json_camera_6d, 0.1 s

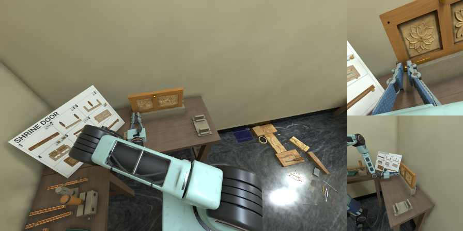R -234 3 881, -20 -74 65, 98 -11 17, 12. Base. Camera 794, 0 -60 -80
{"arm": {"position": [-0.234, 0.003, 0.881], "rotation": [0.055, -0.666, -0.744, 0.978, -0.112, 0.173], "gripper": 0.012}, "base": [0.000, 0.000, 0.000]}

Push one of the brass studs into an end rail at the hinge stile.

{"arm": {"position": [-0.235, -0.001, 0.883], "rotation": [0.056, -0.666, -0.744, 0.978, -0.112, 0.173], "gripper": 0.000}, "base": [0.000, 0.000, 0.000]}
